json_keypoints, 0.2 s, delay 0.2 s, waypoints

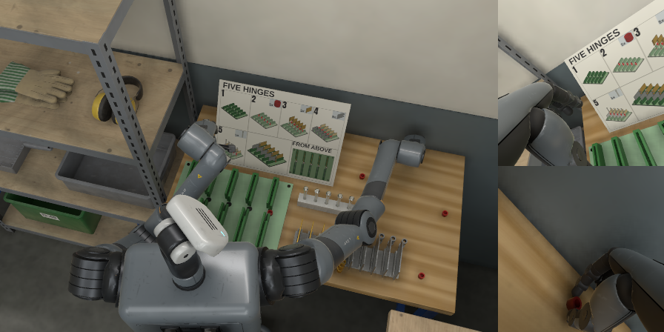R 621 -661 20, -1 -24 -97, 96 -26 5, 7, tips 17 29 124, 25 62 125, 6 44 74, -13 40 66. L 507 -7 284, 0 0 -100, -100 0 0, 96, tips 17 13 122, 29 -106 123, 6 -107 125, -18 -107 121. Base. Camera -288 -153 1537, 50 2 -86, 0 -100 -3
{"right": {"points": [622.6, -632.6, 136.8, 607.7, -657.6, 19.6, 634.1, -664.9, 21.0], "thumb": [17.1, 28.9, 123.7], "index": [24.8, 62.1, 125.4], "middle": [5.6, 43.6, 74.4], "ring": [-13.1, 40.1, 66.5]}, "left": {"points": [507.0, -6.8, 404.3, 449.0, -6.8, 284.3, 565.0, -6.8, 284.3], "thumb": [16.9, 12.6, 122.0], "index": [29.1, -106.0, 123.5], "middle": [5.6, -106.9, 124.6], "ring": [-18.0, -107.0, 121.0]}, "base": [0.0, 0.0, 0.000]}

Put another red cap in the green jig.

{"right": {"points": [623.9, -632.7, 136.5, 611.0, -658.7, 19.6, 631.4, -664.1, 20.4], "thumb": [17.1, 32.9, 123.7], "index": [24.6, 54.6, 123.8], "middle": [5.6, 43.7, 74.5], "ring": [-13.1, 40.1, 66.6]}, "left": {"points": [507.1, -6.9, 404.3, 449.0, -6.9, 284.3, 565.0, -6.9, 284.3]}, "base": [0.1, 0.0, 0.000]}
